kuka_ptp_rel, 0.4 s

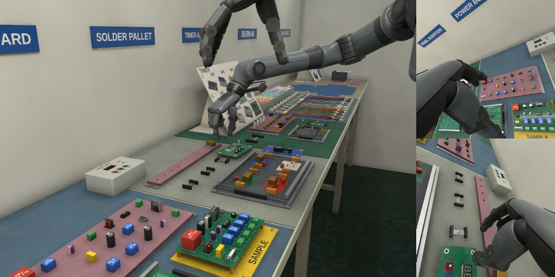R joints 11 69 -23 100 79 -46 -19, 560 -378 83, 1 1 -100, 83 56 1, 22, tips 17 20 123, 26 73 125, 6 43 75, -13 40 67. L joints 54 64 -37 132 57 -95 68, 533 142 363, 0 0 -100, -100 0 0, 96, tips 17 13 122, 29 -106 123, 6 -107 125, -18 -107 121. Torso joints 708. Base. Camera 577 711 401, 3 -95 -30, -100 -3 -1

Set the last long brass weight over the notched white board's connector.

R: PTP_REL {A1 9.57, A2 -5.98, A3 -0.37, A4 -22.16, A5 7.47, A6 -4.39, A7 -15.90}
R: GRIP(22.3)
L: PTP_REL {A1 -0.07, A2 0.10, A3 0.11, A4 0.17, A5 0.05, A6 -0.03, A7 0.06}
